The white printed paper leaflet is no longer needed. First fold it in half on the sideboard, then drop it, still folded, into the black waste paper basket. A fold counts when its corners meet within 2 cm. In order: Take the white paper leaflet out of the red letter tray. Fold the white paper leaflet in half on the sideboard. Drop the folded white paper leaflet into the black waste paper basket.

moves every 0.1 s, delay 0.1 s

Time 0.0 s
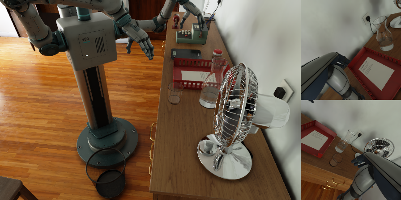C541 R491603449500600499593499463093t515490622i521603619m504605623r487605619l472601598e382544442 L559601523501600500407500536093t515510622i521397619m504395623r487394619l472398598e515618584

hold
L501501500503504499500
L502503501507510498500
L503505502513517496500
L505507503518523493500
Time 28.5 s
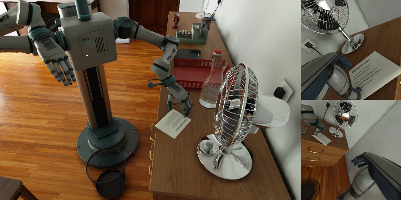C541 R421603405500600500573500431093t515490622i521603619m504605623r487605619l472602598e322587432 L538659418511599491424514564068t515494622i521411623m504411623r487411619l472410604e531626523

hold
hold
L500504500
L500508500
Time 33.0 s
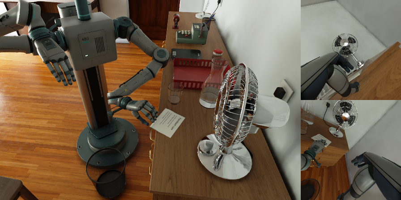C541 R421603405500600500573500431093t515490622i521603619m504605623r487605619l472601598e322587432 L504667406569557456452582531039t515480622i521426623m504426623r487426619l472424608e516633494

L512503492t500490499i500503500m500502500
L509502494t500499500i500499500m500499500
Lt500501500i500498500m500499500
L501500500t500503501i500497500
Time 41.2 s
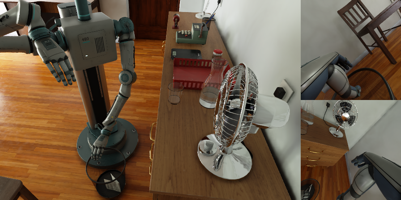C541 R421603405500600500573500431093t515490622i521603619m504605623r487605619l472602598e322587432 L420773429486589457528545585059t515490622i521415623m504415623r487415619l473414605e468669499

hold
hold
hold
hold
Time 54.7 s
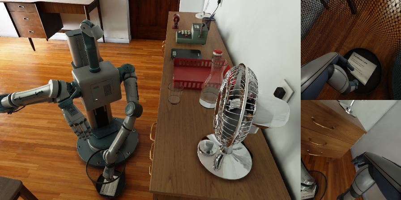C541 R421680405500600500573500431093t515490622i521603619m504605623r487605619l472602598e322664432 L436827427521590537544457579028t515474622i521431623m504431623r487430620l472428608e477709469

L499457496498500501500
L498453495498500501500
L498452495498500502500
L498451496497500502500
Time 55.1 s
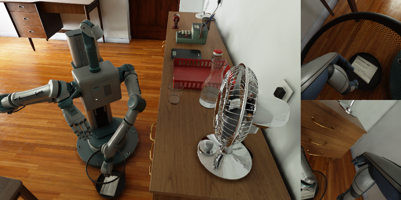C541 R421680405500600500573500431093t515490622i521603619m504605623r487605619l472601598e322664432 L435808425519592534544461581028t515474622i521431623m504431623r487430620l472428608e482694466

L499452498496500502500
L500452499496500503500
L500452499496500503500e511459509
L500452499496500503500
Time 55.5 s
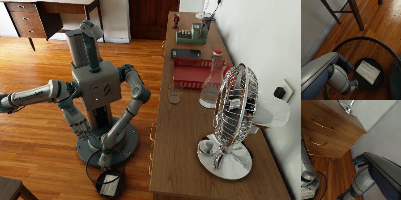C541 R421680405500600500573500431093t515490622i521603619m504605623r487605619l472602598e322664432 L435786423515595528546468583028t515474622i521431623m504431623r487430620l472428608e489677468

L500453499495500503500
L500453499495500503500
L500460500496500502500
L500468500497500502500
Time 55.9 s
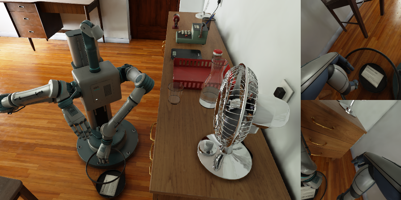C541 R421680405500600500573500431093t515490622i521603619m504605623r487605619l472602598e323664432 L434766423511597520547477585028t515474622i521431623m504431623r487430620l472428608e494661474

L500482500
hold
R500500500
hold
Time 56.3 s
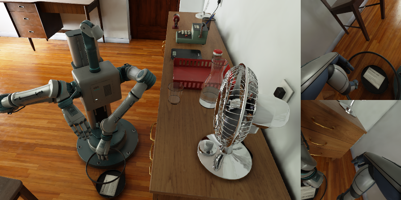C541 R421680405500600500573500431093t515490622i521603619m504605623r487605619l472601598e323664432 L434759423510598518547480586028t515474622i521431623m504431623r487430620l472428608e496656477

L500500500
hold
hold
hold
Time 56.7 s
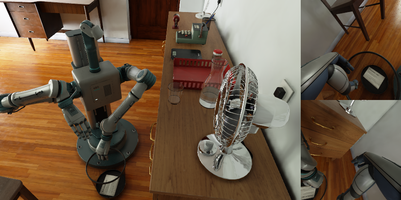C541 R421680405500600500573500431093t515490622i521603619m504605623r487605619l472601598e323664432 L434759423510598518547479586028t515474622i521431623m504431623r487430620l472428608e496656477

hold
hold
hold
hold
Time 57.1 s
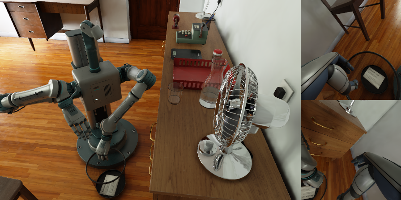C541 R421680405500600500573500431093t515490622i521603619m504605623r487605619l472602598e323664432 L434759423510598518547479586028t515474622i521431623m504431623r487430620l472428608e496656477

done
